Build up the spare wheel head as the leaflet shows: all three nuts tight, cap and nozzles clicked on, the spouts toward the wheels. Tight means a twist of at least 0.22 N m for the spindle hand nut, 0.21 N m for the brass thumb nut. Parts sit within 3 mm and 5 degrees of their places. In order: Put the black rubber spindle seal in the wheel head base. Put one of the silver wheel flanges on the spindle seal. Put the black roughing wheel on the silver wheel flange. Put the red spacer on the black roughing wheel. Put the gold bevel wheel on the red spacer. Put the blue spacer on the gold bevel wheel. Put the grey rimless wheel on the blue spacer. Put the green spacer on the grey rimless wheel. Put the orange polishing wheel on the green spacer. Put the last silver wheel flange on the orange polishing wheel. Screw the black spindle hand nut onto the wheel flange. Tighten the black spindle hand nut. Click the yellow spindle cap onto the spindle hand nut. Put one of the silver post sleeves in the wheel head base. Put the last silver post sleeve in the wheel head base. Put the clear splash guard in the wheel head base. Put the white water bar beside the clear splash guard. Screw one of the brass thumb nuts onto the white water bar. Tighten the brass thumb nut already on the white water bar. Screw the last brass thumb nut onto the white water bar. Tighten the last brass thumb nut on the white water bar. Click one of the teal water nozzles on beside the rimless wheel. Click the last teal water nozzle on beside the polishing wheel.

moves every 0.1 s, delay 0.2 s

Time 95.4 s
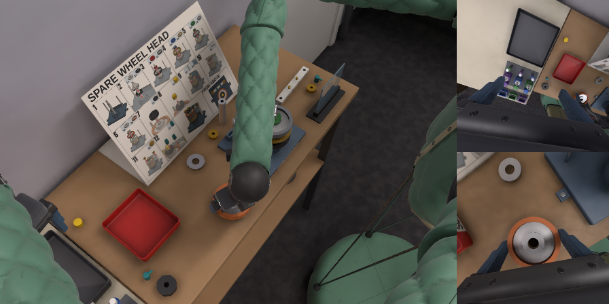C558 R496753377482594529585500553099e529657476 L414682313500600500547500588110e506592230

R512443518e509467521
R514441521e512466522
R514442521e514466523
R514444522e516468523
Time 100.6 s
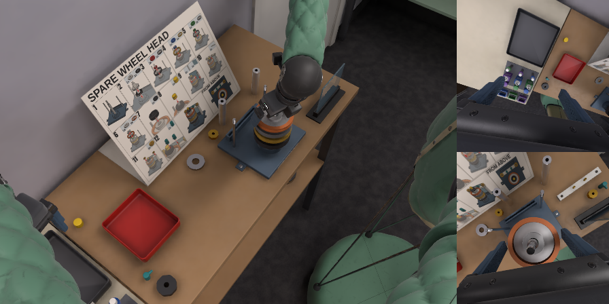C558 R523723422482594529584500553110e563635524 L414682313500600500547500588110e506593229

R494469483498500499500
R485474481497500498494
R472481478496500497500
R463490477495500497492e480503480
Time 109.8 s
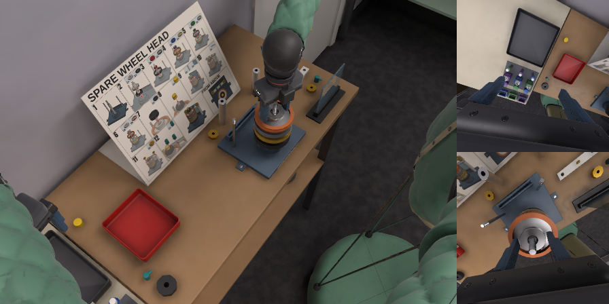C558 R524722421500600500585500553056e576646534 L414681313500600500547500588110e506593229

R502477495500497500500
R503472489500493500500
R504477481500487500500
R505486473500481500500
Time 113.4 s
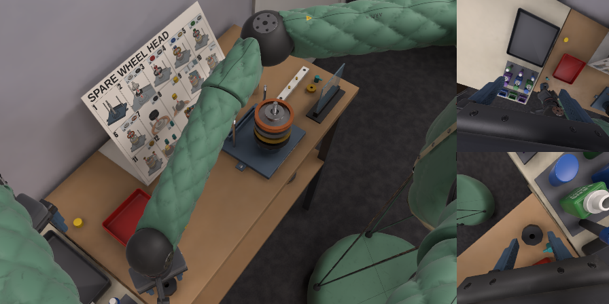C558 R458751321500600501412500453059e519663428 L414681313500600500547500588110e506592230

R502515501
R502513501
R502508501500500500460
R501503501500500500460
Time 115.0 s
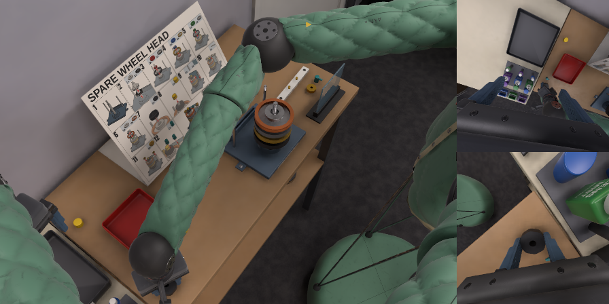C558 R459758321500600500412500453043e520668427 L414682313500600500547500588110e506592230

R518472526500487500500
R525472536500481500500
R530473544500476499500
R534473550500473499500
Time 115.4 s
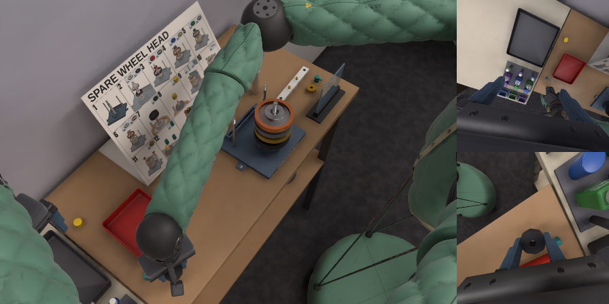C558 R464748329500600500420500441043e520661437 L414681313500600500547500588110e506592230

R536474551500472499500
R535474550501472499500
R534474550501472499500
R535474550500472499500
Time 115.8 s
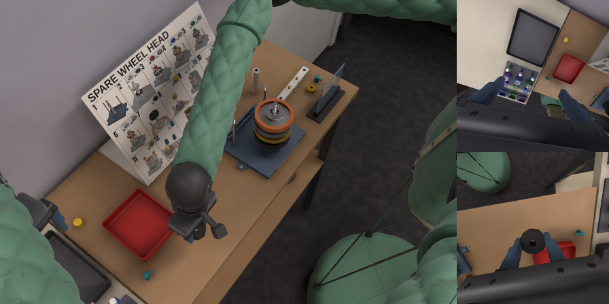C558 R478737351499600499450499414043e524651462 L415681313500600500547500588110e506592230

R535473550500472499500
R535474550501473499500e525480547
R535474551501472499500e528479546
R535474551500472499500
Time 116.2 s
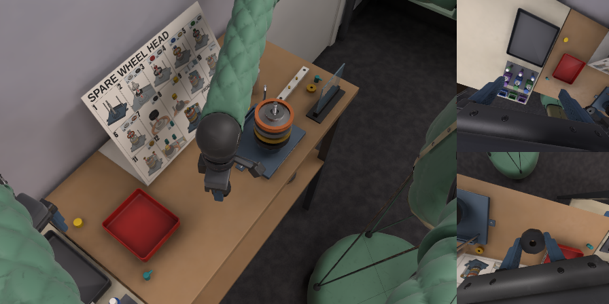C558 R492726372500600500489500401043e533642485 L414681313500600500547500588110e506592230

R535474550500473499500
R534473551500472500500
R535474552501471499500e542483545
R534475549501473499500e542486540
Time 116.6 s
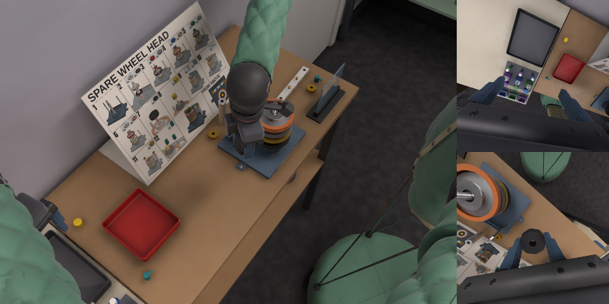C558 R506715394500600500531500405043e548633507 L414681313500600500547500588110e506593229

R531478544501476499500e541490536
R526485537500480499500e535495527
R518491527500485500500
R512498517500491500500
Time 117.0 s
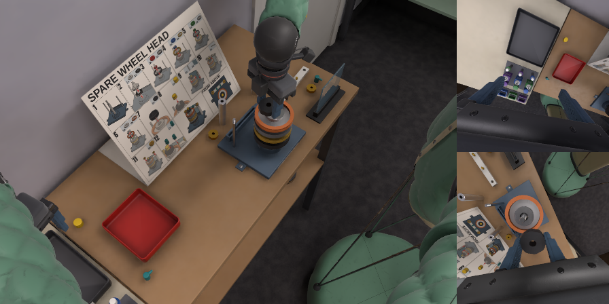C558 R520706415500600500564500423043e567626526 L415681313500600500547500588110e506592229

R506502509501495500500
R502503503
hold
hold
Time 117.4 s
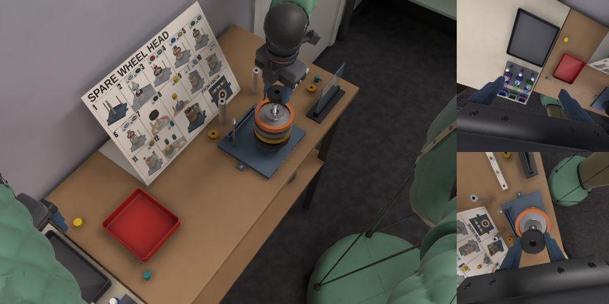C558 R524705421500600500573500432043e576625533 L414681313500600500547500588110e506592229

hold
hold
R502499500
R502500500
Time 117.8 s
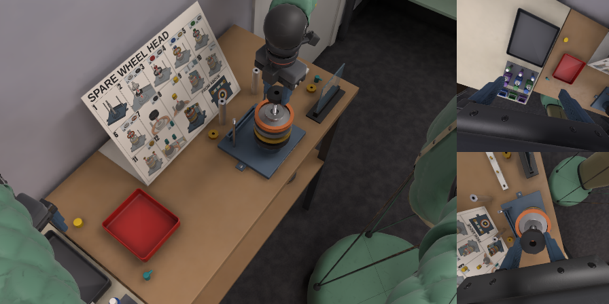C558 R524706421500600501573501432043e576626533 L414681313500600500547500588110e506592230

R502502500499500499500
R502505500
R502509500
R503511500500500501500
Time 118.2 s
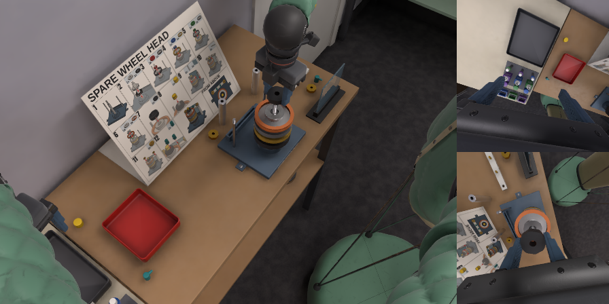C558 R524707421501600500573499432043e576626533 L414681313500600500547500588110e506592230

R503510500
R502509500
R502511500
R503512500
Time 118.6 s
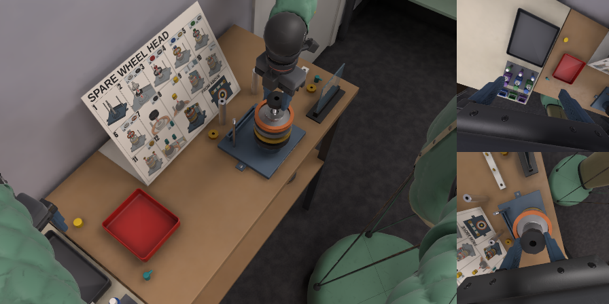C558 R524711421499600500573500432043e576629533 L414681313500600500547500588110e506592230

R503510500
R503508500e496504498
R503506500
R503503500
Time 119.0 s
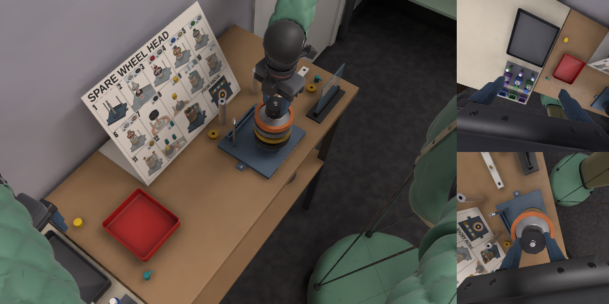C558 R524716421500600500573500432043e575633533 L414682313500600500547500588110e506592229

hold
hold
hold
R503501500500523499500
R503500500500545499500
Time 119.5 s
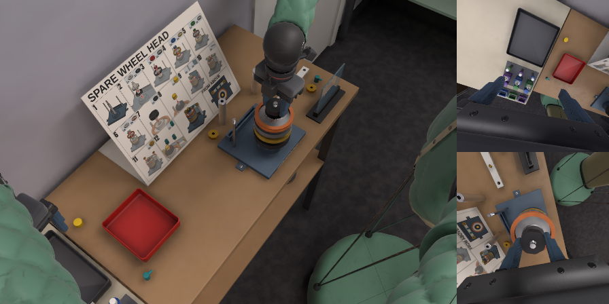C558 R524717421499600500573500432043e575632533 L415681313500600500547500588110e506592229

R502499500499554500500e498509498
R502499499499554500500
R502499499499554500500e498507499
R502499499499553500500
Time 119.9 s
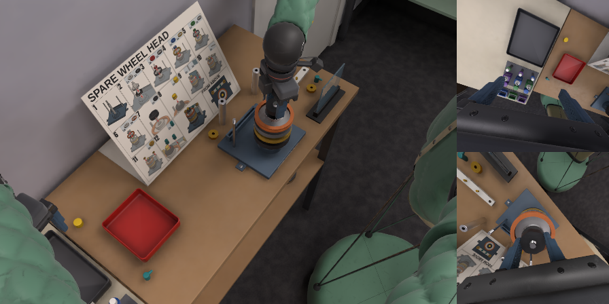C558 R524717421499600500529500404043e575634533 L414682313500600500547500588110e506592229

R502499499499555500500e498506499
R502499499499555500500
R502499499499553500500
R502499499499554500500e498510498
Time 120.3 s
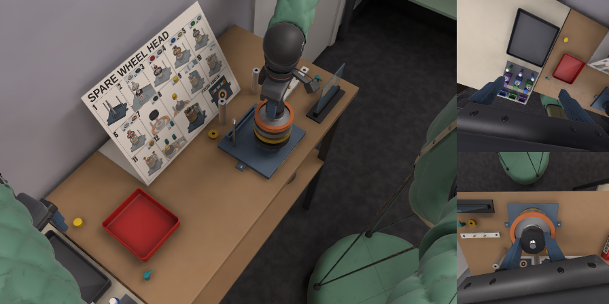C558 R524717421500600500450500414043e575636533 L414681313500600500547500588110e506592229

R502499499499554500500
R501499499500555501500
R501499499500554501500e498509499
R501499499500553501500
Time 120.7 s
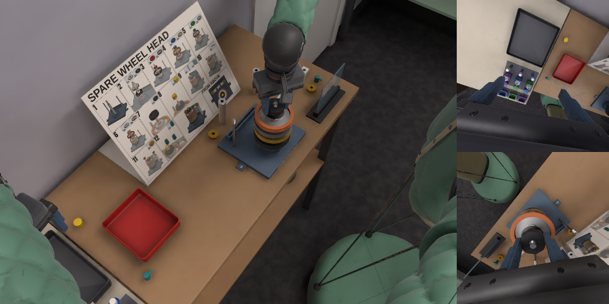C558 R524717421500600500403500477043e575638533 L414681313500600500547500588110e506592229

R501499499500553501500e498506499
R501499500500554501500
R501499500500554501500
R501499500500553501500e498508499
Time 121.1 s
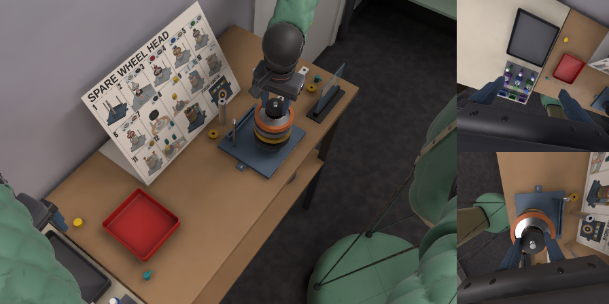C558 R523718421500600500416500555043e575641534 L414681313500600500547500588110e506592229

R501499500500554500500
R501499500500555500500
R501499500501554500500e497507498
R501499500501554500500
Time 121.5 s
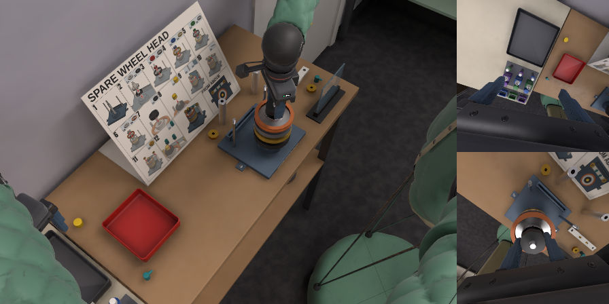C558 R523718421501600500483500598043e576644534 L415682313500600500547500588110e506592229

R501499500501554500500
R502499500501554500500e499509500
R502499500500554500500
R502499500500553500500e499507499
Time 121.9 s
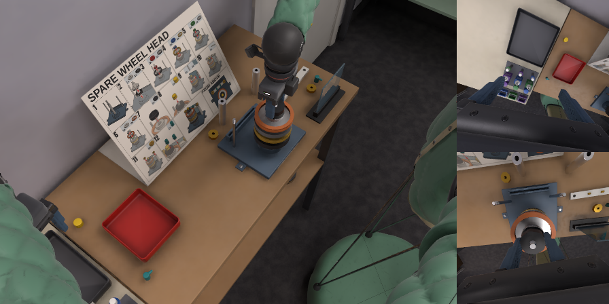C558 R523718421500600500559500581043e576647534 L414681313500600500547500588110e506593229

R502499500500545500500
R502499500500529500518
R502499500500516500500
hold
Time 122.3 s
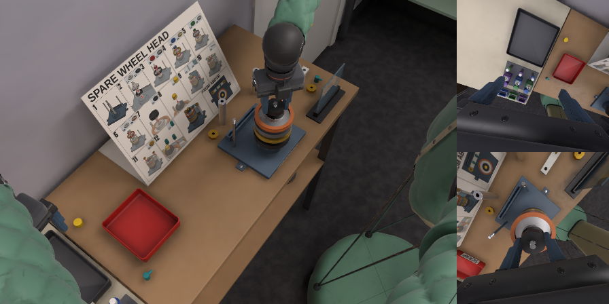C558 R524718421500600500598500518043e577650535 L414681313500600500547500588110e506592229

hold
R501499501
R501499501500486500500
R501499500500464500500e496494498
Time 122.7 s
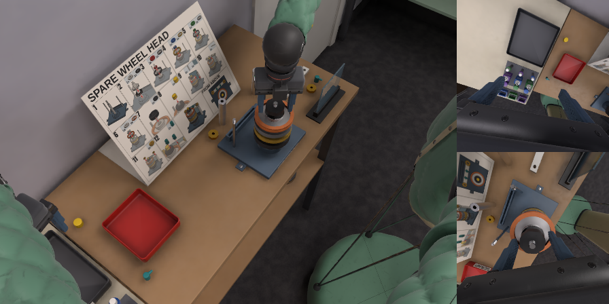C558 R524718421500600500600500503061e577651535 L414681313500600500547500588110e506592229

R502498500500451500500
R502498500500447500500
R502499500500447500500
R501499501500447500500e496494497
